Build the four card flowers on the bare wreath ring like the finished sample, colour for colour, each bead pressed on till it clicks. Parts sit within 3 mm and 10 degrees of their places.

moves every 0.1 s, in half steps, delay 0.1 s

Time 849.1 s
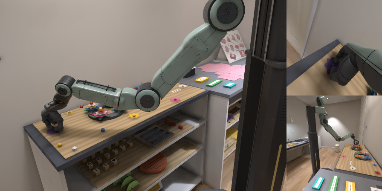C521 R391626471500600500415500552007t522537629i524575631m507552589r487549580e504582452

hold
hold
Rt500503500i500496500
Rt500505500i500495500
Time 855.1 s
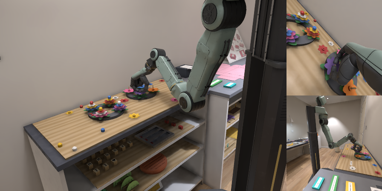C521 R492616557500600500414500551002t522540629i524569631m508553576r487551568e554601480

R502512499
R502510499
R500510500
R500512500
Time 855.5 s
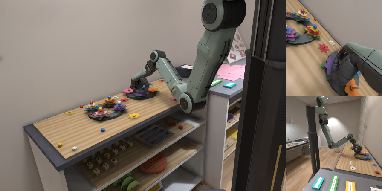C521 R492619557500600500414500551002t522540629i524569631m508553576r487551568e555602479

R500508500t501503499i501497498
Rt500501500i500500501
Rt500499500i500501500
hold
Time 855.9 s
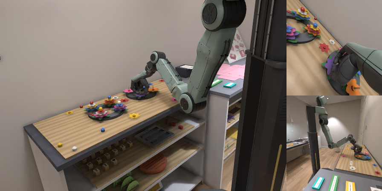C521 R492620557500600500414500551002t522540629i525569631m508553576r487551568e555602478

Rt500498500i500502500
Rt500497500i499505500m500499503r500499503
Rt500497500i499506500m500500507r500499506
Rt500498500i499504499m500498509r500497508
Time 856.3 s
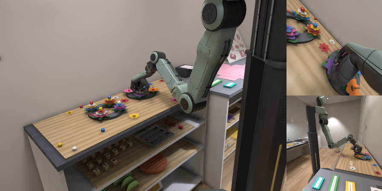C521 R492620557500600500414500551005t522539629i524572631m508553577r487551568e555602478

Rt501500500m500500507r500499507
Rt500501500m500500506r500499505
Rr500500503
Rr500500502
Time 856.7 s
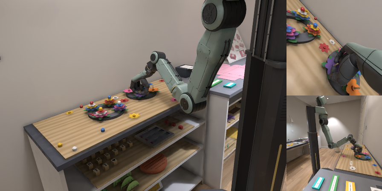C521 R492620557500600500414500551008t522537629i524576631m508552587r487548577e555602478

hold
Rm500500501
hold
R500486500
R500460500
R484450484
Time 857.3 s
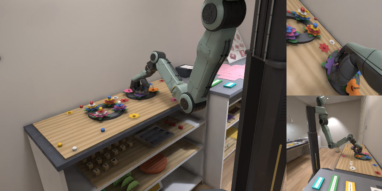C521 R492619557500600500414500551007t522538629i524576631m508552590r487548579e555602479

R455464456500502500500
R425484452500504500500
R402498475500504500500
R407512499500504500500
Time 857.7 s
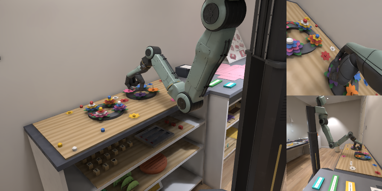C521 R483611551500600500415500553007t522538629i524576631m508552590r487548579e550601479

R431528509
R461528507
R487514502
R498502501
